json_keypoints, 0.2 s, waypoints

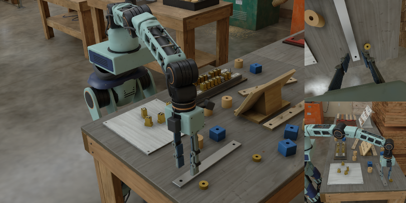R 700 -267 49, 6 -3 -100, 100 5 6, 45. Base. Camera 1311 -836 704, -70 53 -47, 63 77 -7
{"arm": {"points": [693.3, -263.7, 168.5, 667.5, -268.2, 47.0, 732.6, -265.2, 50.6]}, "base": [0.0, 0.0, 0.000]}

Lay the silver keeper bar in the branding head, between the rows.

{"arm": {"points": [693.7, -263.0, 165.5, 668.8, -268.3, 43.7, 734.0, -265.3, 47.8]}, "base": [0.0, -0.1, 0.000]}
